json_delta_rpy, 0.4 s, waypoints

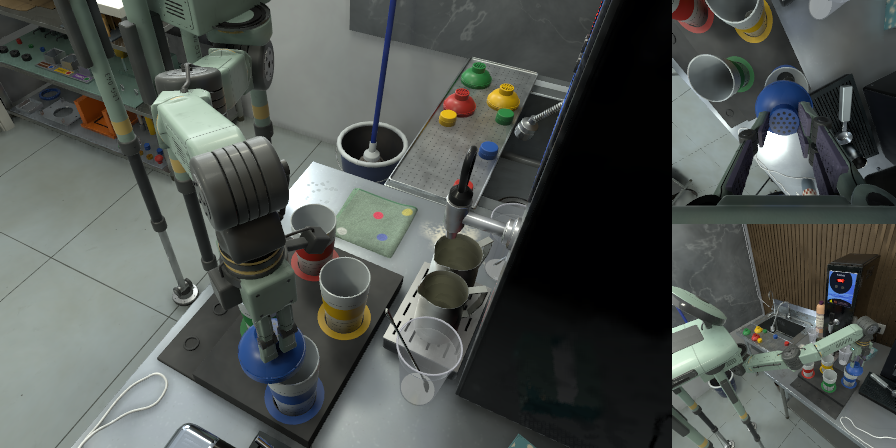R 715 -446 1035, 0 1 -100, 94 -34 0, 36. Base. Camera 980 -653 1578, -42 54 -73, 79 61 0

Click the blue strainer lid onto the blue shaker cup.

{"arm": {"position": {"x": 3.3, "y": -5.3, "z": -8.6}, "rotation": {"roll": -0.6, "pitch": -0.1, "yaw": 0.0}, "grip": 0.00}, "base": {"forward": -0.1, "left": 0.0, "turn_left": 0.0}}
